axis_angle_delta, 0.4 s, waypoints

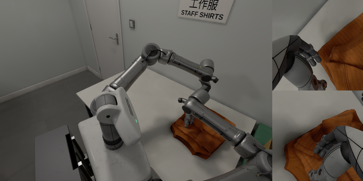R 525 22 107, -36 -21 -91, 79 45 -42, 40, tips 14 22 134, 25 79 136, 7 79 135, -12 80 131. L 718 101 172, -42 1 -91, -91 1 42, 44, tips 14 -21 134, 24 -81 135, 6 -81 135, -11 -81 131. Base. Camera -4 -257 792, 40 67 -63, 85 -53 -2

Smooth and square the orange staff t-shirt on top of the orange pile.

right position: 0.2 0.2 -1.7; rotation: -0.70 0.71 -0.02 0.5; gripper: 4.0; thumb: 0.0 -0.1 0.0; index: 0.0 0.1 0.0; middle: 0.0 0.1 0.0
left position: 0.0 0.0 0.0; gripper: 4.4; thumb: 0.0 0.0 0.0; index: 0.0 0.0 0.0; middle: 0.0 0.0 0.0; ring: 0.0 -0.1 -0.1
base: 0.0 0.0 0.0
